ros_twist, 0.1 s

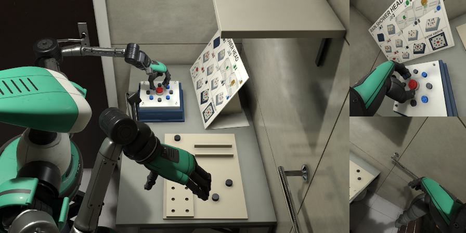R 439 -272 485, 0 0 -100, 100 0 0, 96, tips 15 -12 123, 21 106 124, 4 106 125, -13 107 122, -28 104 102. L 380 515 121, 1 2 -100, -86 -51 -2, 36, tips 15 -21 124, 24 -72 125, 6 -72 125, -10 -40 65, -22 -40 58. Base. Camera 427 -762 1154, 1 72 -69, 100 -1 1

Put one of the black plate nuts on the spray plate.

right_twist: {linear: {x: 0.000, y: 0.000, z: 0.000}, angular: {x: 0.00, y: 0.00, z: 0.00}}
right_gripper: {position: 0.096}
right_thumb: {thumb_x: 0.000, thumb_y: 0.000, thumb_z: 0.000}
right_index: {index_x: 0.000, index_y: 0.000, index_z: 0.000}
right_middle: {middle_x: 0.000, middle_y: 0.000, middle_z: 0.000}
right_ring: {ring_x: 0.000, ring_y: 0.000, ring_z: 0.000}
right_little: {little_x: 0.000, little_y: 0.000, little_z: 0.000}
left_twist: {linear: {x: 0.001, y: 0.001, z: 0.005}, angular: {x: 0.00, y: 0.00, z: 0.00}}
left_gripper: {position: 0.036}
left_thumb: {thumb_x: 0.000, thumb_y: 0.000, thumb_z: 0.000}
left_index: {index_x: 0.000, index_y: 0.000, index_z: 0.000}
left_middle: {middle_x: 0.000, middle_y: 0.000, middle_z: 0.000}
left_ring: {ring_x: 0.000, ring_y: 0.000, ring_z: 0.000}
left_little: {little_x: 0.007, little_y: 0.006, little_z: 0.011}
cmd_vel: {linear: {x: 0.000, y: 0.000}, angular: {z: 0.00}}
